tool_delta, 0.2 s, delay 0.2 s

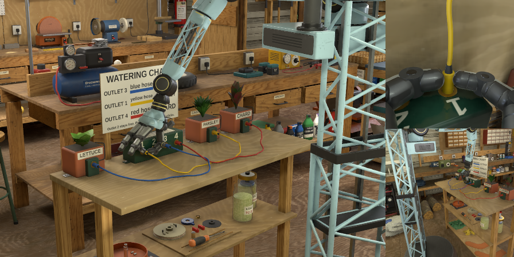R -186 691 2129, -28 92 -26, -68 -38 -63, 9, tips 0 -19 158, 30 96 176, 0 14 160, -30 98 175. Base. Camera 735, 0 27 96, 100 0 0

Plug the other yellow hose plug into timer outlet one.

R501500501500500500522t500488500i500518490m500514499r500515491 B500500500
